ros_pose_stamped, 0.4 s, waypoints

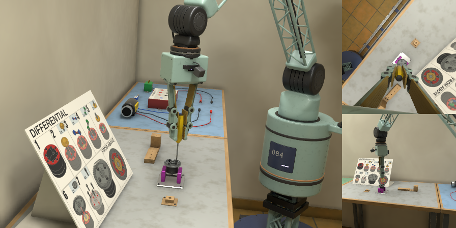R 840 -29 164, 0 0 -100, 93 -38 0, 21. Base. Camera 1839 758 584, -74 -61 -28, -65 76 7
pose: {position: {x: 0.8403, y: -0.0292, z: 0.1637}, orientation: {x: -0.830, y: -0.558, z: -0.001, w: 0.001}}
gripper: {position: 0.0207}
base: {forward: 0.0000, left: 0.0000, turn_left: 0.000}

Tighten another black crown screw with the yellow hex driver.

pose: {position: {x: 0.8402, y: -0.0289, z: 0.1638}, orientation: {x: -0.964, y: -0.265, z: 0.000, w: 0.000}}
gripper: {position: 0.0000}
base: {forward: 0.0004, left: -0.0001, turn_left: 0.000}
